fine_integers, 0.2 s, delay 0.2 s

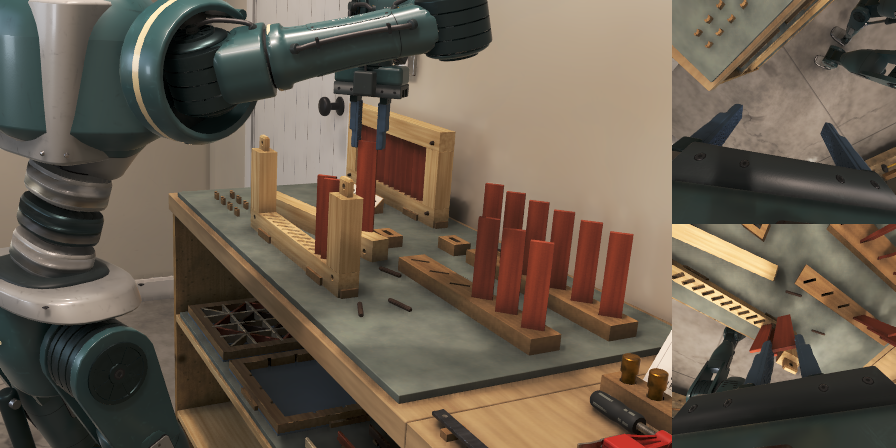R 420 -191 246, 0 0 -100, 37 -93 0, 31. L 330 363 272, 0 0 -100, -96 -27 0, 110. Base. Camera -611 -1037 484, 72 64 -27, 67 -74 4
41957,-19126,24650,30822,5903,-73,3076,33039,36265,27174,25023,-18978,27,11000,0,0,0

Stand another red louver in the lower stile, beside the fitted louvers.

38418,-12786,21840,30822,5907,-85,0,33036,36263,27181,25022,-18976,36,11000,1,1,0
